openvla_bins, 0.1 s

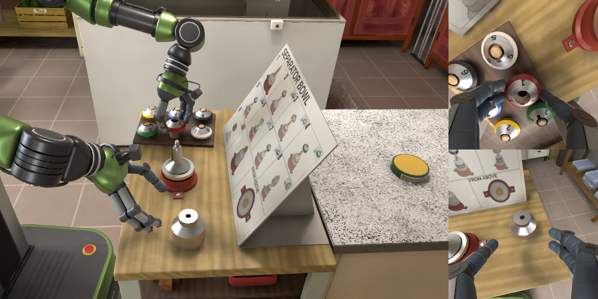R -135 106 760, 65 62 44, -5 61 -79, 81, tips 0 -50 145, 12 49 146, -12 49 146. L -135 -72 1057, -4 79 61, -59 48 -65, 52, tips 0 34 145, 12 -35 146, -12 -35 146. Base. Camera 651, 4 -79 -61

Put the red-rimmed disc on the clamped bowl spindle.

128 128 128 128 128 128 164 128 128 128 128 128 128 128 128 128 130 127 111 129 119 121 75 128 128 128 128 128 128 128 128 128 128 128 128
